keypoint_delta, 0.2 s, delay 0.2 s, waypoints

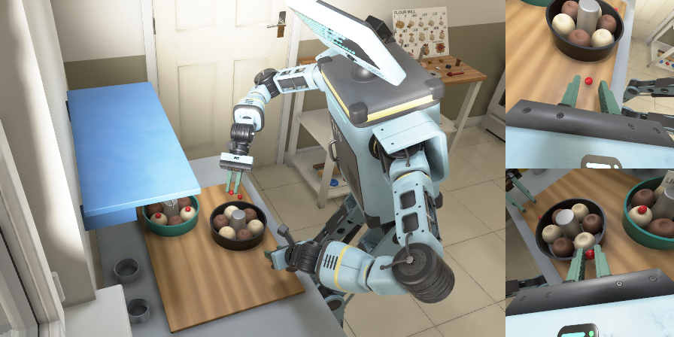R -11 957 1143, -13 62 -78, -99 0 16, 17. L 127 985 896, -38 63 68, 87 0 49, 33. Base. Camera 1052, 4 60 80, 100 -6 0

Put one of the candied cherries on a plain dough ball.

R503499478506500500514500496 L500499501501501500501501500 B500500500
